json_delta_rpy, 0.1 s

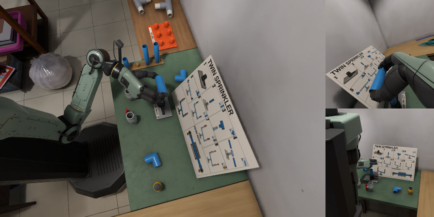R 557 59 186, 87 -10 -47, -5 -99 12, 71, tips 20 13 148, 30 106 150, 8 99 150, -14 51 67. Base. Camera 487 -269 821, 8 34 -94, 96 -28 -2

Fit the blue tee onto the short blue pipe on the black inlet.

{"arm": {"position": {"x": -2.6, "y": -2.1, "z": -6.1}, "rotation": {"roll": 0.5, "pitch": -0.5, "yaw": -0.3}, "grip": 0.48}}
